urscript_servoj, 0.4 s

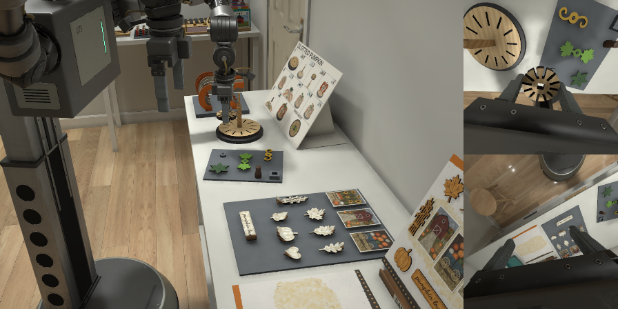R joints 150 40 -134 109 -78 40 146, 454 -359 442, 0 0 -100, 0 100 0, 110. L joints 100 30 -117 115 -66 -1 -3, 465 219 140, 0 0 -100, 9 -100 0, 66. Torso joints 788. Base. Camera 708 -1208 783, -14 87 -48, 99 14 -2
servoj([2.6245, 0.6998, -2.3353, 1.9057, -1.3590, 0.7065, 2.5467]) # right
rq_move(0) # right
servoj([1.7468, 0.5279, -2.0436, 2.0034, -1.1575, -0.0181, -0.0452]) # left
rq_move(102) # left
set_torso([0.788])
set_base([0.000, 0.000, 0.0000])

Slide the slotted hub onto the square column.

servoj([2.6224, 0.6978, -2.3345, 1.9052, -1.3577, 0.7055, 2.5485]) # right
servoj([1.8967, 0.7744, -2.0862, 1.9601, -1.2225, 0.1148, -0.2013]) # left
rq_move(125) # left
